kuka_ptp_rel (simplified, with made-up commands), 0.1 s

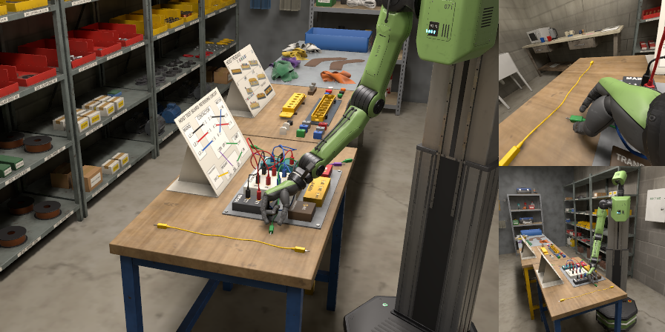R joints 4 9 54 -3 69, 524 -237 829, 53 45 -72, 65 -76 0, 12, tips 14 27 125, 15 67 125, 7 43 74, -10 40 66. Torso joints 923. Base. Camera 1621 854 1676, -62 -68 -40, -74 67 1

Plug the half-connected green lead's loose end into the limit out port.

PTP_REL {A1 0.58, A2 -0.11, A3 -1.26, A4 0.57, A5 -0.07}
GRIP(12.3)
